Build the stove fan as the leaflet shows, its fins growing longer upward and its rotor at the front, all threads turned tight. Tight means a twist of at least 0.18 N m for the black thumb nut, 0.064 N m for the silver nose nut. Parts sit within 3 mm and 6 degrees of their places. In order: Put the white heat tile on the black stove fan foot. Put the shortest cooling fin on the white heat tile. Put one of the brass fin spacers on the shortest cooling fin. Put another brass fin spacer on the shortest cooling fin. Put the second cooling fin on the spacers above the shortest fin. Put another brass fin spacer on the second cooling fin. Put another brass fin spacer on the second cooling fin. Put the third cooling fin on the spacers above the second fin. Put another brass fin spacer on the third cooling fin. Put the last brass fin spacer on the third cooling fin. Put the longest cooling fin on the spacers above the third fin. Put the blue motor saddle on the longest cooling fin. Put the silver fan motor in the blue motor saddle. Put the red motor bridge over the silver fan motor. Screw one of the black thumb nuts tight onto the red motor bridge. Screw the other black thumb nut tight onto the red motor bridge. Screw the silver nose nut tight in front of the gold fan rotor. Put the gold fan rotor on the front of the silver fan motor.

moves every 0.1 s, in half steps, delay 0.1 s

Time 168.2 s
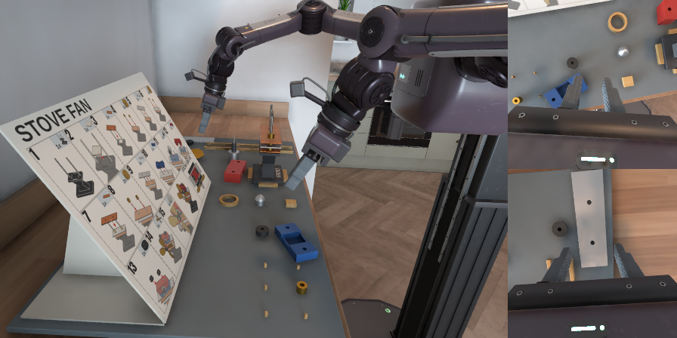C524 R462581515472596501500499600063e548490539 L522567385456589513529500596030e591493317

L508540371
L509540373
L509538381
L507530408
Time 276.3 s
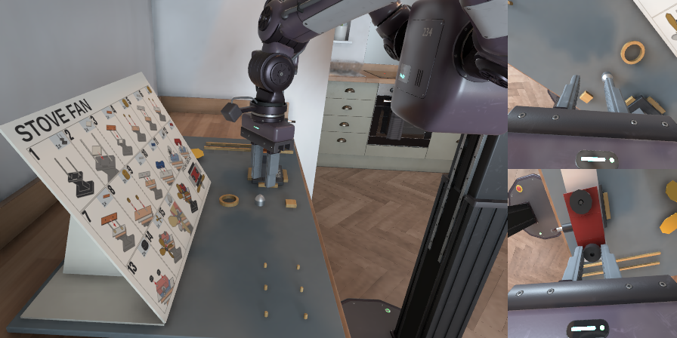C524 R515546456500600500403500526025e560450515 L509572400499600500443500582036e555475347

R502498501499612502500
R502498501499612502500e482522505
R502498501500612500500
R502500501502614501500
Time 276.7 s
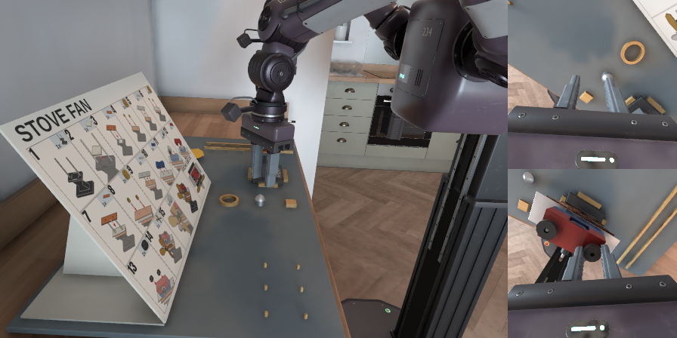C524 R515546456500600500447500585025e556456518 L509572400499600500443500582036e555475347

R502500501502612501500e494506494
R502500501502612501500e503494490
R502500501502612501500e500496492
R502500501502612501500e498502493
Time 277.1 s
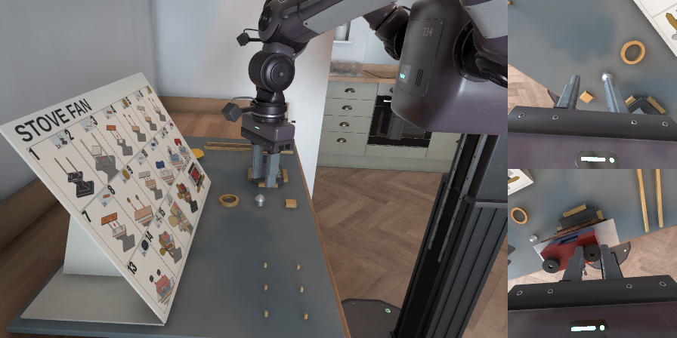C524 R515546456500600500540500592025e555458518 L509572400499600500443500582036e555475347

R502500501502612501500e498500491
R502500501502612501500e501496490
R502500501502612501500e496500493
R502500501502612501500e496502493
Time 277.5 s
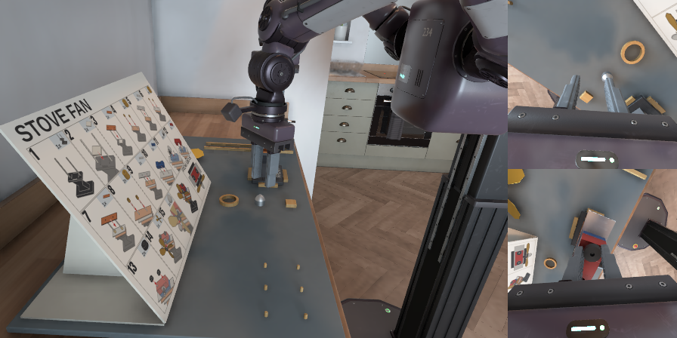C524 R515546456500600500592500540025e555457518 L509572400499600500443500582036e555475347

R502500501500612500500e497504495
R502500501500612500500e497502495
R502500501500612500500e494506498
R502500501500584500500
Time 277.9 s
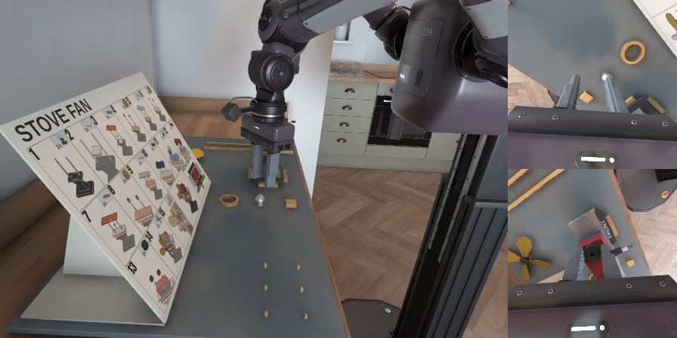C524 R515546456500600501585500447025e555458518 L509572400499600500443500582036e555475347

R502500501500536500500
hold
hold
R502500501500500500510
R502500501500500500507
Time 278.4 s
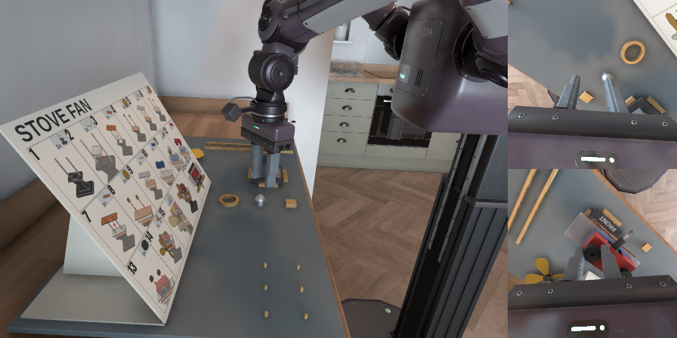C524 R515546456501600501568500426025e554459518 L509572400499600500443500582036e555475347

hold
hold
R504500501500488500500
R503498503500446500500e509486492
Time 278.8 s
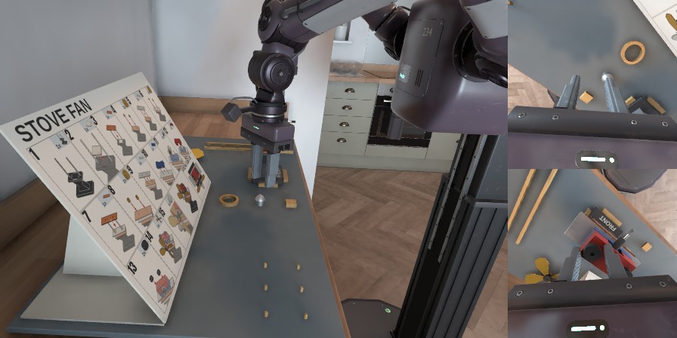C524 R515546456501600501567500426032e554459518 L509572400499600500443500582036e555475347

R503498503500406500500
R504498501500390500500
R504498501500388500500e515478484
R501498502500388500500
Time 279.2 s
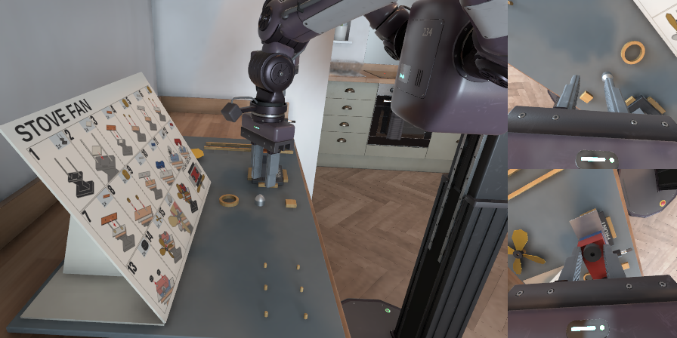C524 R515546456501600501597500477032e556455516 L509572400499600500443500582036e555475347

R501498502500388500500e517476484
R503500503500388500500
R503498503500388500500e518478482
R502498501498388499500
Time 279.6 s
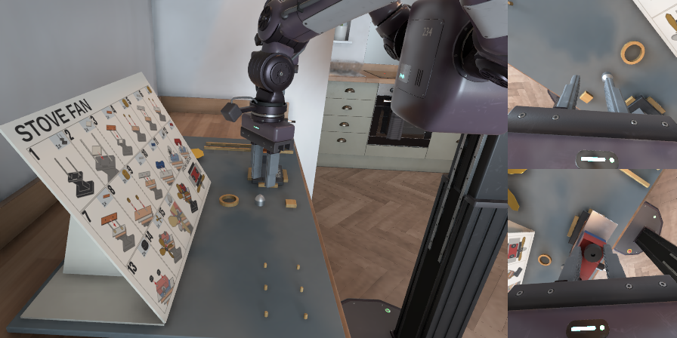C524 R515546456500600501581499559032e560450513 L509572400499600500443500582036e555475347

R502498501498388499500e519480479
R503500503500390500500e510488486
R503498503500388500500e502498494
R502498501498388499500e499502498
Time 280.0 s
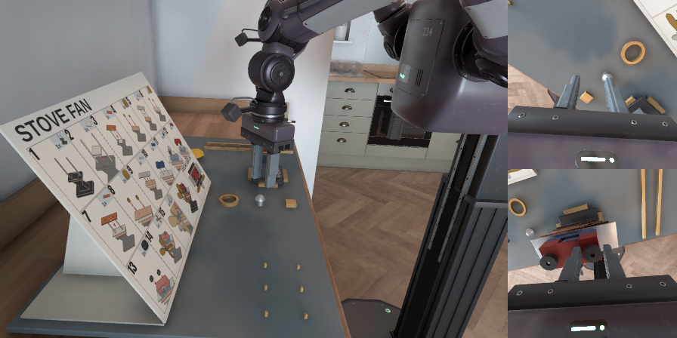C524 R515546456500600501518499598032e564445510 L509572400499600500443500582036e555475347

R501500502500388500500e496504499
R503500503500388500500e494504500
R504498501500390500500e497502497
R502498501500388500500e497502497
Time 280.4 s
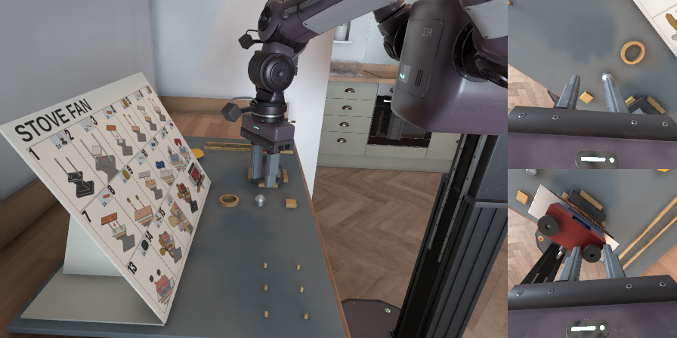C524 R515546456500600500429500571032e565445510 L509572400499600500443500582036e555475347

R504500501500388500500e494504498
R504500501498388499500e497502497
R501498502500388500500e497502495
R501498502500388500500e495504496
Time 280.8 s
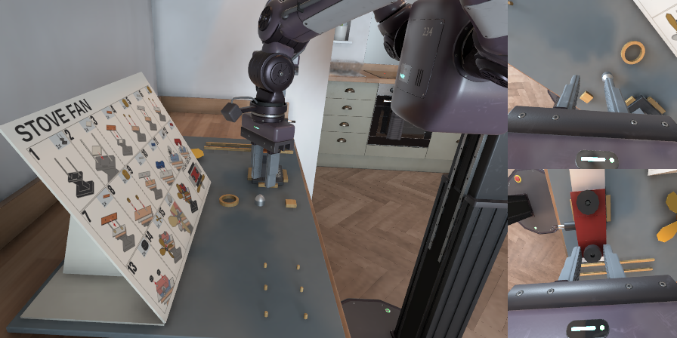C524 R515546456500600500400500493032e565445510 L509572400499600500443500582036e555475347

R504498501501400498485
R503498503500440500500
hold
R502500501500498500500
